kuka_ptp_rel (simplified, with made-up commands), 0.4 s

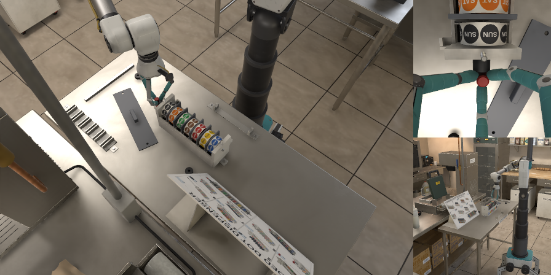R joints 60 66 -87 120 -114 74 -82, 351 -237 89, 3 2 -100, 75 -66 1, 13, tips 0 -12 199, 12 7 199, -11 6 199. Torso joints 537. Base. Camera 842 220 998, -43 -23 -88, -49 87 1

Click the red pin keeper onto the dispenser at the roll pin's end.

PTP_REL {A1 0.10, A2 0.10, A3 0.11, A4 0.27, A5 0.08, A6 0.21, A7 0.12}
GRIP(0.0)
SET_thumb({thumb_x 0.0, thumb_y -5.2, thumb_z 1.7})
SET_index({index_x 8.7, index_y 6.1, index_z 3.2})
SET_middle({middle_x -8.2, middle_y 3.7, middle_z 3.3})
